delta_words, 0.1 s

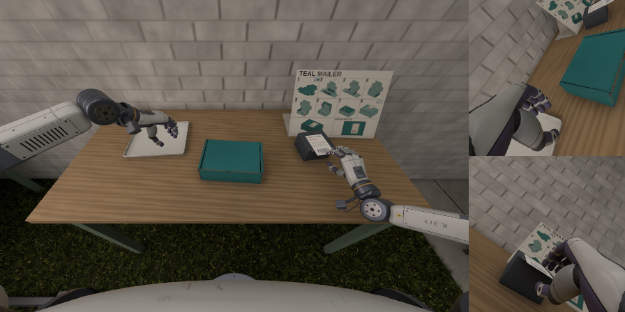R 373 505 411, -14 57 81, -9 -82 56, 30, tips 15 25 124, 21 69 126, 4 70 125, -13 69 122, -27 72 109. L -241 421 436, 5 100 6, -64 8 -76, 39, tips 14 -20 124, 21 -74 125, 4 -74 125, -13 -75 121, -27 -76 109. Base. Head 0 50. Camera 1365, 0 76 65, 100 0 0

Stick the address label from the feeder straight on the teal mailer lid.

R away 1 tipaway 0 open 1t500500500i500500500m500499500l500500500 L down 1 away 1 tipaway 0 open 1t500500500i500500500m500499500r500500500l500500500 B500500500
